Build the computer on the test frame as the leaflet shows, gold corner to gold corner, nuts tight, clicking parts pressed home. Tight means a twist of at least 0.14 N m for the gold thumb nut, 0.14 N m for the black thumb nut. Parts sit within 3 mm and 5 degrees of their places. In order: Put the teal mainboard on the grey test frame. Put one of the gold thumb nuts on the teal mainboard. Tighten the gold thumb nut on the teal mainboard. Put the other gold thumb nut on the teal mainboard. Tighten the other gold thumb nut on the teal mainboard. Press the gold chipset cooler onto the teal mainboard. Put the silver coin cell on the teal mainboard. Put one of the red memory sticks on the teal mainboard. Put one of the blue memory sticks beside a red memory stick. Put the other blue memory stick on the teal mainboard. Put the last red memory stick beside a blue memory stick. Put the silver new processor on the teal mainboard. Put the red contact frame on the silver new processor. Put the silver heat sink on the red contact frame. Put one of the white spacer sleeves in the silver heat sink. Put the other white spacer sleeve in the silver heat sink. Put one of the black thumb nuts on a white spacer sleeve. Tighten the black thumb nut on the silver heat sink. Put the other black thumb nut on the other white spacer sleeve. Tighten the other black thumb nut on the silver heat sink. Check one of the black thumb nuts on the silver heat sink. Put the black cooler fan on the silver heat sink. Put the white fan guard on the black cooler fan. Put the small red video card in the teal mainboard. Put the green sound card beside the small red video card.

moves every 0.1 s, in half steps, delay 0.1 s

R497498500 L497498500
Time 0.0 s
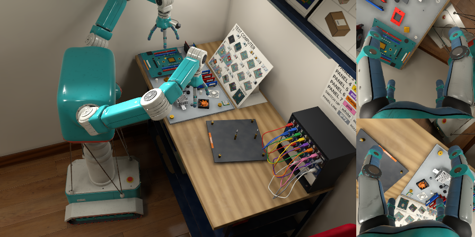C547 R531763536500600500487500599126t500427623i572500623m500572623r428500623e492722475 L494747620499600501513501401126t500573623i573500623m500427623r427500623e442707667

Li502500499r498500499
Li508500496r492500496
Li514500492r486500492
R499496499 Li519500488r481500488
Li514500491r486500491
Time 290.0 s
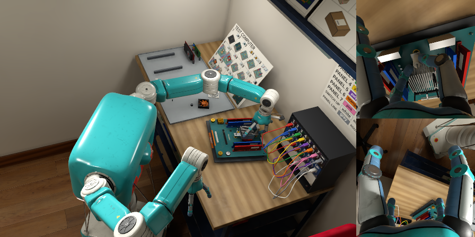C547 R526768408500600500500500600126t500427623i572500623m500572623r428500623e484723349 L616809524498600500558501418017t500515623i594500611m500485623r404500609e553763558

L499452499t500504500m500497500
L499438499
L496434501
L486434514500502500500
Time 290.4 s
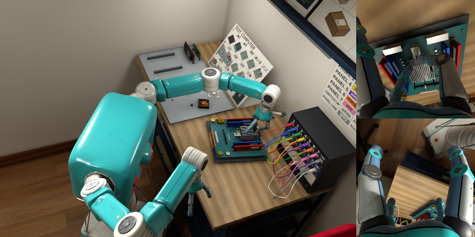C547 R526768408500600500500500600126t500427623i572500623m500572623r428500623e484723349 L616801524498600500558501418022t500518623i595500609m500483623r404500609e553759556

L473442530i502500498
L451472553500504500500
L431500575500506500500
L423518587500508500500
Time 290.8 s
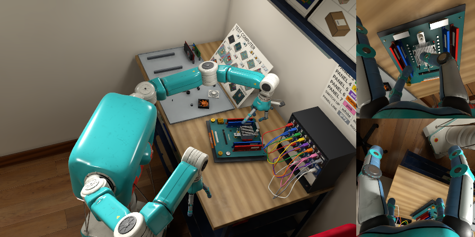C547 R526768408500600500500500600126t500427623i572500623m500572623r428500623e484723349 L610790531498600500556501417024t500519623i595500610m500482623r404500609e549754565

L421520585500508500500
L421520582500506500500
L423520584500506500500
L423520584500506500500
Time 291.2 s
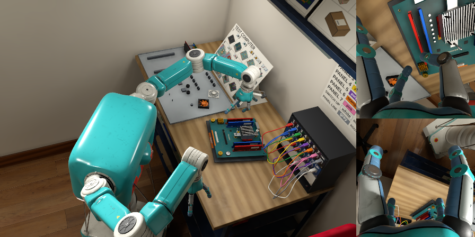C547 R526768408500600500500500600126t500427623i572500623m500572623r428500623e484723349 L592795549499600500551501414024t500519623i595500610m500482623r404500609e534755589

L423520584500506500500
L423520584500506500500
L421520585500506500500
L421520585500508500500
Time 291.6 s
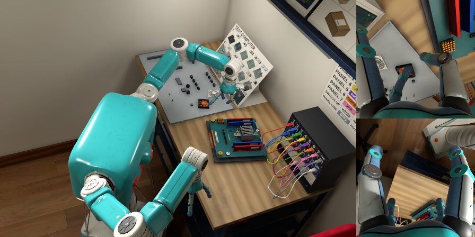C547 R526768408500600500500500600126t500427623i572500623m500572623r428500623e484723349 L575801568499600501547501412024t500519623i595500610m500482623r404500609e513750603

L424520585500508500500
L424520585500506500500e404458509
L423522584500506500500e408464502
L426520581501506499500e418468495
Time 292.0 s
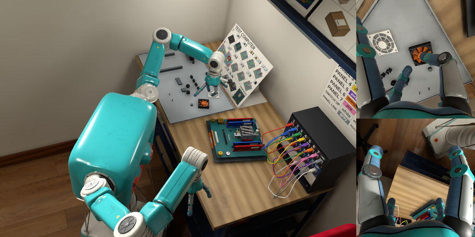C547 R526768408500600500500500600126t500427623i572500623m500572623r428500623e484722349 L558806587499600500543501410024t500519623i595500610m500482623r404500609e490740608

L431518575501506499500e431472491
L445514558500504500500e449482492
L461510543500504500500
L480502523
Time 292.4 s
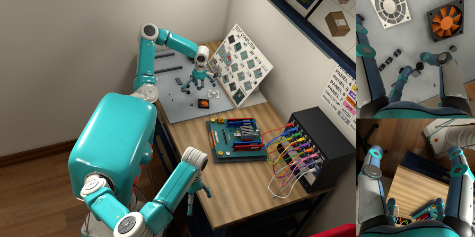C547 R526768408500600500500500600126t500427623i572500623m500572623r428500623e484723349 L543810602500600500539500408024t500519623i595500610m500482623r404500609e475734606

hold
L500498500
hold
hold
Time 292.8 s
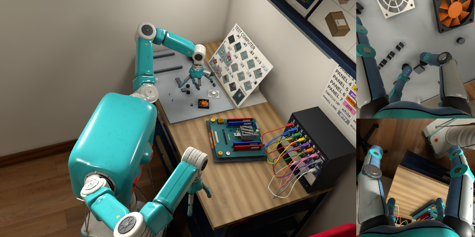C547 R526768408500600500500500600126t500427623i572500623m500572623r428500623e484723349 L541811605500600500538500407024t500519623i595500610m500482623r404500609e473733606

hold
B500500504
B499500515
B498500533
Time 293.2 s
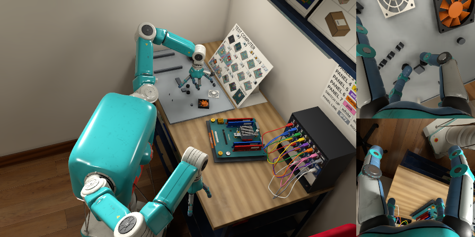C547 R526768408500600500500500600126t500427623i572500623m500572623r428500623e484723349 L540811605500600500538500408024t500519623i595500610m500482623r404500609e472733606

R497496503 L493498504 B497501548
B496502558
B496503566
L497498500500498500500 B496505569
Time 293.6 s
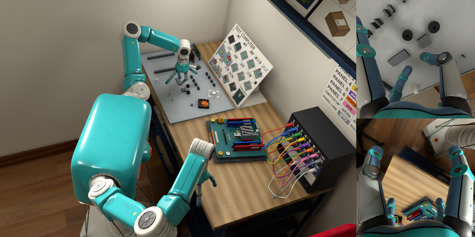C547 R533768419500600500485500599126t500427623i572500623m500572623r428500623e497723354 L518811616500600501551500414024t500519623i595500610m500482623r404500609e454733607

R499498501 B496507565
L500496500 B496509557
B496510544
B497512529
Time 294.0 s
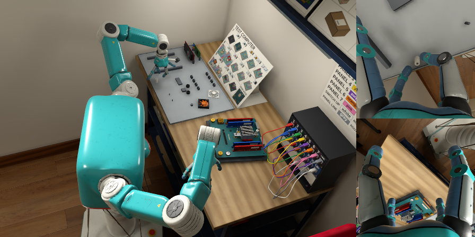C547 R539768434500600500468500595126t500427623i572500623m500572623r428500623e517723364 L491811625500600500566500425024t500519623i595500610m500482623r404500609e428733604

L501498499
R500498497 L504498499500502500500
hold
hold
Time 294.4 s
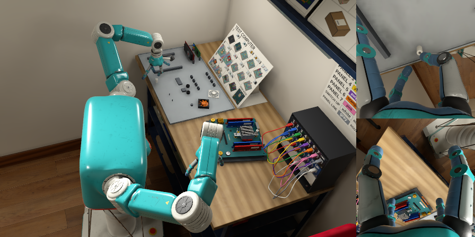C547 R541768437500600500465500594126t500427623i572500623m500572623r428500623e523723367 L486811627500600500568500427024t500519623i595500610m500482623r404500609e421733603

hold
hold
hold
hold
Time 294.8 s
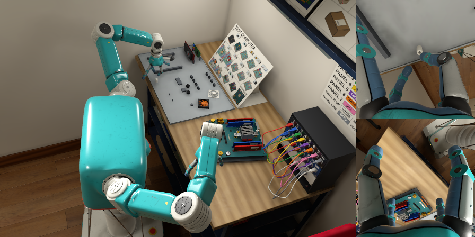C547 R541768437500600500465500594126t500427623i572500623m500572623r428500623e522723367 L486811627500600500568500427024t500519623i595500610m500482623r404500609e421733603

hold
hold
L501504493 B500500500
L501510487
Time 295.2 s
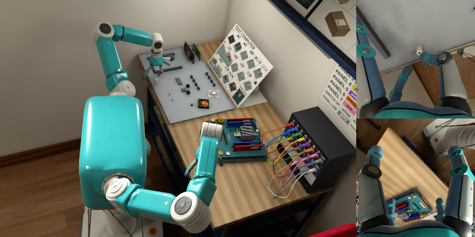C547 R541768437500600500465500594126t500427623i572500623m500572623r428500623e522723367 L486811626500600501568500427024t500519623i595500610m500482623r404500609e422733603

L504516490499500501500
L494514497
R496496501 L494508500
R501498501 L499502499
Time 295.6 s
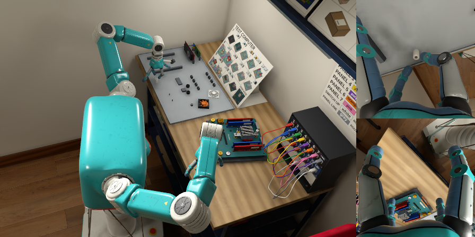C547 R540768436500600500465500594126t500427623i572500623m500572623r428500623e522723367 L486815625500600500568500426024t500519623i595500610m500482623r404500609e423734604

hold
hold
L500510500
L500524500
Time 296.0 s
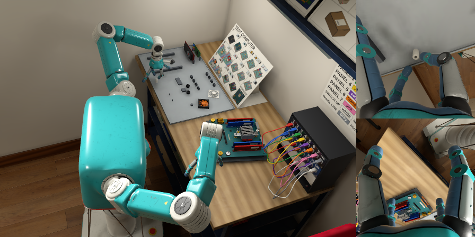C547 R540768437500600500465500594126t500427623i572500623m500572623r428500623e522723367 L486815625500600500568500426024t500519623i595500610m500482623r404500609e423734604

L499524499
L499516499
L499508499
hold
